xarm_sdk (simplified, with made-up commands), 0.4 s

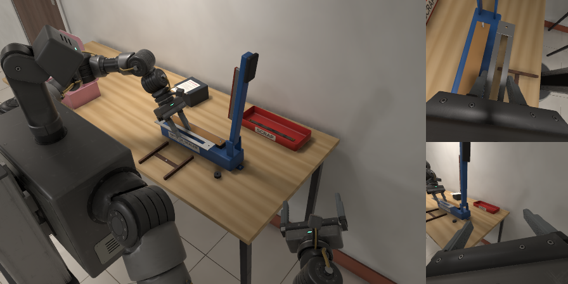R 400 -450 1030, 84 54 -7, 53 -78 32, 110. L 524 142 885, 1 -56 -83, -100 -2 0, 41. Base. Camera -133 -679 1683, 54 55 -64, 67 -74 -6
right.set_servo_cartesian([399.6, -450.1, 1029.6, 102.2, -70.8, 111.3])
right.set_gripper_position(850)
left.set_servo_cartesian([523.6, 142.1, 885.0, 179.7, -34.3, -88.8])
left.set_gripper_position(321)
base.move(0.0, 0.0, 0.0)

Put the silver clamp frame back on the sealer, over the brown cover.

right.set_servo_cartesian([399.6, -450.2, 1029.5, 102.2, -70.8, 111.3])
left.set_servo_cartesian([581.5, 139.9, 888.5, 179.8, -34.3, -88.7])
left.set_gripper_position(223)
